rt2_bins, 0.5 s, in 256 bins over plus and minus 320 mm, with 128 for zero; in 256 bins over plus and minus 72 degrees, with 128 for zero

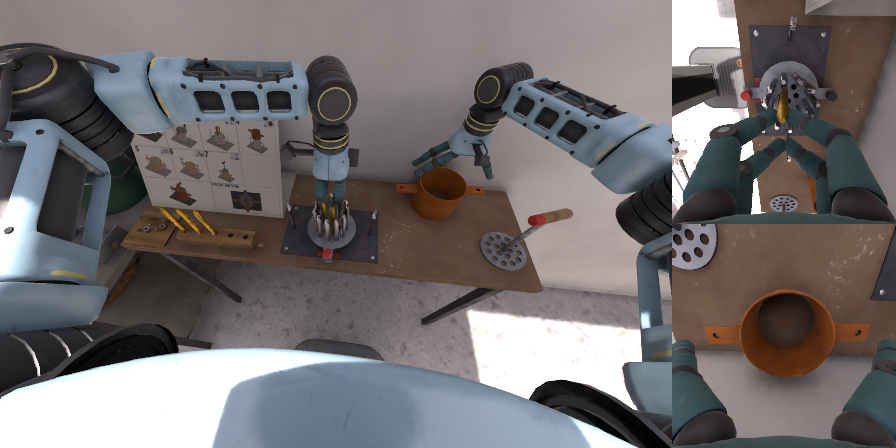R 594 -244 935, 1 0 -100, -7 100 0, 112, tips 19 -91 115, 19 94 113, -19 94 113, -19 -93 114. L 443 54 983, 0 0 -100, 100 1 0, 6, tips 18 9 130, 19 -12 131, -19 -4 130, -19 6 130. Base. Head 7 57. Camera 124 8 1368, 53 6 -84, 12 -99 0

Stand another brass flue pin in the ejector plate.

0 128 128 128 128 128 128 0 128 128 128 128 128 128 128 128 128 128 128 128 128 128 122 129 130 128 255 128 128 128 128 128 128 128 128 128 128 128 128 128 128 128 128 128
